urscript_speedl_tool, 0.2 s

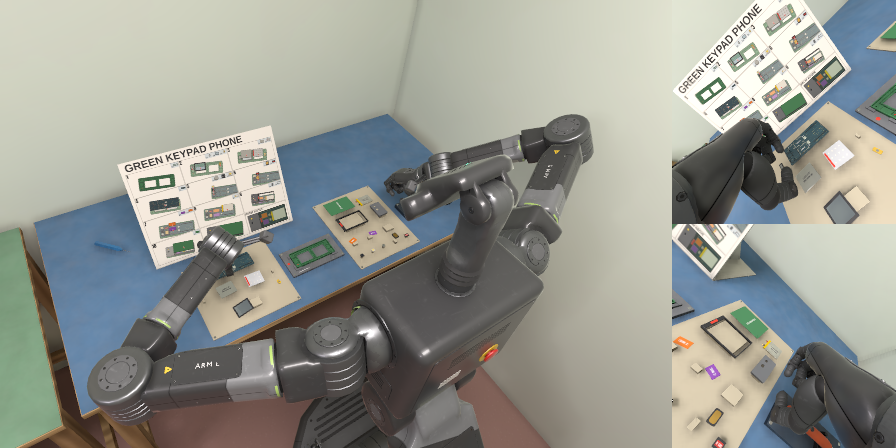R 273 935 963, 0 100 0, -67 0 74, 12, tips 17 28 106, 18 66 108, 6 44 74, -10 40 66, -21 39 60. L -200 905 659, 1 100 0, 40 -1 -92, 12, tips 18 -28 106, 18 -66 108, 6 -44 74, -10 -40 66, -22 -39 59. Base. Camera 1015, 6 74 67, 100 -9 0

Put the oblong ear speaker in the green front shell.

speedl(in_tool([0.000, 0.002, -0.001, 0.00, 0.00, 0.00]), a=5) # right
rq_move(223) # right
set_thumb([0.000, 0.000, 0.000]) # right
set_index([0.000, 0.000, 0.000]) # right
set_middle([0.000, 0.000, 0.000]) # right
set_ring([0.000, 0.000, 0.000]) # right
set_little([0.000, 0.000, 0.000]) # right
speedl(in_tool([-0.109, 0.035, 0.086, -0.01, -0.02, 0.07]), a=5) # left
rq_move(220) # left
set_thumb([0.000, 0.000, 0.000]) # left
set_index([0.000, 0.000, 0.000]) # left
set_middle([0.000, 0.000, 0.000]) # left
set_ring([0.000, 0.000, 0.000]) # left
set_little([0.000, 0.000, 0.000]) # left
set_base([0.000, 0.000, 0.00])
